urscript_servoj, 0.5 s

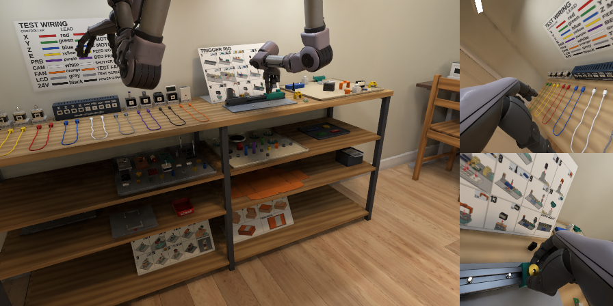R joints -5 13 94 -17 -67 58, 433 -429 911, 1 0 -100, 64 -77 0, 21, tips 15 27 125, 22 64 125, 5 63 126, -11 40 66, -27 38 59. L joints 10 16 130 155 106 -143, 473 334 1141, 12 23 -97, -62 -74 -25, 96, tips 15 12 123, 26 -105 124, 5 -106 125, -16 -106 122, -40 -102 103. Torso joints 701. Base. Camera -711 622 1236, 75 -52 -39, -59 -81 -5
servoj([-0.0800, 0.2322, 1.6385, -0.3035, -1.1674, 1.0099]) # right
rq_move(199) # right
set_thumb([0.015, 0.027, 0.125]) # right
set_index([0.022, 0.064, 0.125]) # right
set_middle([0.005, 0.063, 0.126]) # right
set_ring([-0.011, 0.040, 0.066]) # right
set_little([-0.027, 0.038, 0.059]) # right
servoj([0.1782, 0.2869, 2.2718, 2.7056, 1.8510, -2.5039]) # left
rq_move(0) # left
set_thumb([0.015, 0.012, 0.123]) # left
set_index([0.026, -0.105, 0.124]) # left
set_middle([0.005, -0.106, 0.125]) # left
set_ring([-0.016, -0.106, 0.122]) # left
set_little([-0.040, -0.102, 0.103]) # left
set_torso([0.701])
set_base([0.000, 0.000, 0.0000])

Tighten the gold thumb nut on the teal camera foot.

servoj([-0.0728, 0.2287, 1.6251, -0.3126, -1.1707, 1.0269]) # right
rq_move(250) # right
set_thumb([0.020, 0.069, 0.104]) # right
set_index([0.020, 0.044, 0.117]) # right
set_middle([0.005, 0.043, 0.115]) # right
set_ring([-0.011, 0.040, 0.061]) # right
set_little([-0.027, 0.038, 0.056]) # right
servoj([0.1792, 0.2852, 2.2712, 2.7044, 1.8505, -2.5048]) # left
